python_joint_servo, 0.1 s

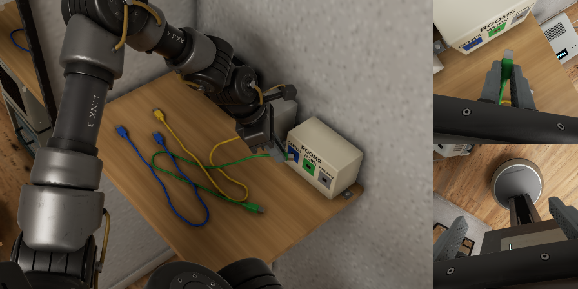R joints 154 -3 -98 101 -57 60 -151, 313 50 364, 0 0 -100, 0 -100 0, 110. L joints -9 127 -39 105 -4 15 -67, 435 643 112, 50 -4 -86, -8 -100 0, 14. Torso joints 726. Camera 275 -159 1002, 2 68 -73, 100 -2 2
right.servo_j([2.695, -0.046, -1.708, 1.769, -0.990, 1.044, -2.644])
right.gripper.move(0.110)
left.servo_j([-0.165, 2.212, -0.678, 1.831, -0.063, 0.259, -1.167])
left.gripper.move(0.014)
torso.move(0.726)

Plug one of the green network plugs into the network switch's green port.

right.servo_j([2.697, -0.048, -1.710, 1.766, -0.991, 1.046, -2.646])
left.servo_j([-0.058, 2.254, -0.821, 1.816, -0.062, 0.283, -1.076])
left.gripper.move(0.000)
torso.move(0.725)
